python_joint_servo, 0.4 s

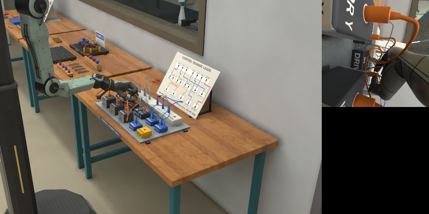R joints -21 -1 84 -62 -38 5, 624 41 78, 47 -70 -54, 85 52 6, 7, tips 22 38 129, 24 75 130, 8 53 87, -14 47 77. Torso joints 735. Base. Camera -390 -1844 1078, 48 76 -44, 85 -53 1
arm.servo_j([-0.365, -0.025, 1.465, -1.077, -0.668, 0.091])
arm.gripper.move(0.007)
arm.move_thumb(0.022, 0.038, 0.129)
arm.move_index(0.024, 0.075, 0.130)
arm.move_middle(0.008, 0.053, 0.087)
arm.move_ring(-0.014, 0.047, 0.077)
torso.move(0.735)
base.move(0.000, 0.000, 0.000)

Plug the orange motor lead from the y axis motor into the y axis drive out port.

arm.servo_j([-0.373, -0.018, 1.491, -1.056, -0.715, 0.002])
arm.gripper.move(0.010)
arm.move_thumb(0.023, 0.036, 0.128)
arm.move_index(0.023, 0.078, 0.130)
arm.move_middle(0.008, 0.052, 0.089)
arm.move_ring(-0.014, 0.048, 0.079)
